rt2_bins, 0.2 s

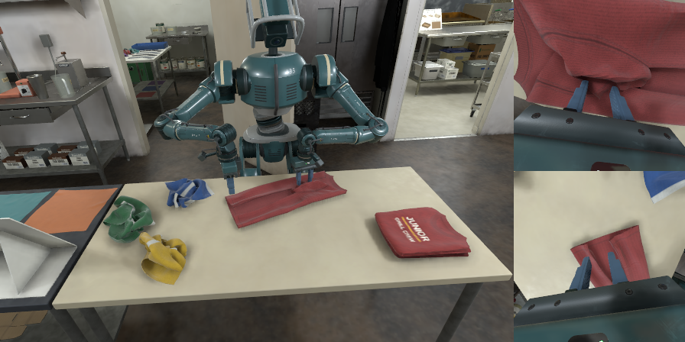R 459 -201 924, 1 0 -100, -99 -17 -1, 31. L 305 99 820, 0 0 -100, 25 -97 0, 40. Base. Camera 1312 -120 1524, -85 2 -53, 5 100 -5

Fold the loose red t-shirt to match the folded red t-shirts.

0 128 128 128 128 128 128 183 128 128 128 128 128 130 183 128 128 128
